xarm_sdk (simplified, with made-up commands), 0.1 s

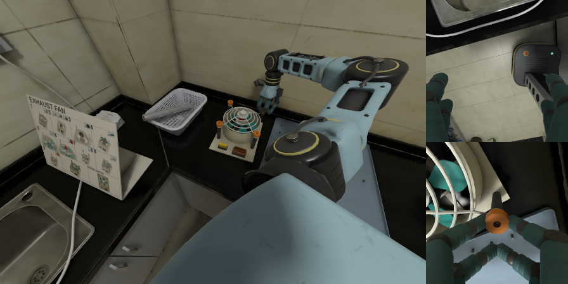R 280 -643 113, -14 2 -99, -17 -98 0, 19, tips 19 -17 130, 19 18 130, -19 5 126, -19 -5 126. L 231 391 296, 0 0 -100, 0 -100 0, 112, tips 19 66 131, 19 -66 131, -19 -66 131, -19 66 131. Base. Head -48 51. Camera 102 -57 564, 42 -46 -78, -74 -67 0
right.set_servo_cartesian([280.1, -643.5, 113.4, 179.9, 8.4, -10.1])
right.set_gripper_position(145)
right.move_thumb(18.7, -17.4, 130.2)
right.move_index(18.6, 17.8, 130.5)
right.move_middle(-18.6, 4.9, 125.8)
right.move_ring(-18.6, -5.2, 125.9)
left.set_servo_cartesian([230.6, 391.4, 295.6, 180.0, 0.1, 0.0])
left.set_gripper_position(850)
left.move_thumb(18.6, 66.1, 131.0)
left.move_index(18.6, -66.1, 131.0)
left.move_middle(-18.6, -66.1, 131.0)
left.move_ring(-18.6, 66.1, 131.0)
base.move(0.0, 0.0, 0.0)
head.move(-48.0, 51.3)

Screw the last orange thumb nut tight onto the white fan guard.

right.set_servo_cartesian([284.5, -634.8, 113.7, 179.9, 8.4, -43.1])
right.set_gripper_position(31)
right.move_thumb(18.8, 7.0, 118.8)
right.move_index(18.6, -18.2, 109.5)
right.move_middle(-18.6, -15.8, 112.6)
right.move_ring(-18.6, 15.7, 112.7)
left.set_servo_cartesian([230.6, 391.4, 295.5, 180.0, 0.1, 0.0])
